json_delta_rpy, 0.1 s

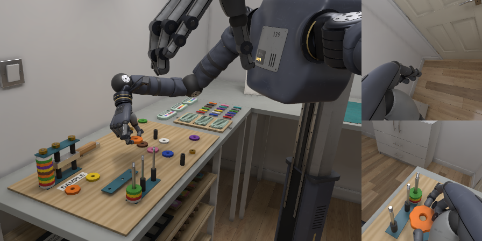R 471 -165 994, -39 26 -88, 56 83 0, 26, tips 17 19 106, 16 75 107, 6 45 62, -10 43 56, -22 42 51. L 480 414 1362, 0 0 -100, -100 0 0, 96, tips 15 12 123, 21 -106 124, 4 -106 125, -13 -107 122, -28 -104 102. Camera 623 767 1423, -29 -89 -35, -96 29 4

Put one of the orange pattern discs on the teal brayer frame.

{"right": {"position": {"x": 4.8, "y": 22.1, "z": 5.3}, "rotation": {"roll": -0.2, "pitch": 0.2, "yaw": 4.1}, "grip": 0.11}}
